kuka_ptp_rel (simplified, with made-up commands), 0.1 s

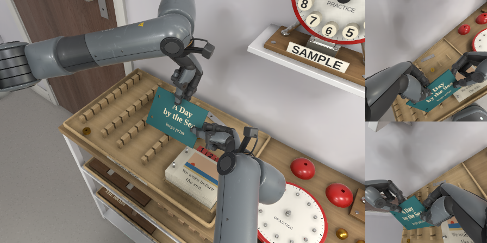R joints 28 46 -27 98 95 -47 63, 616 -80 190, -18 97 -17, 88 8 -48, 3, tips 17 35 124, 24 55 125, 6 55 125, -13 40 66. L joints 71 18 -45 70 56 -104 59, 631 -3 232, -49 -5 -87, -87 -10 49, 0, tips 16 -40 123, 24 -55 125, 6 -54 125, -14 -43 56. Torso joints 638. Base. Camera 252 -340 727, 50 43 -75, 67 -74 2

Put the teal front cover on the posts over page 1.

R: GRIP(0.0)
R: SET_thumb({thumb_x 0.0, thumb_y 2.0, thumb_z -1.1})
L: GRIP(0.6)
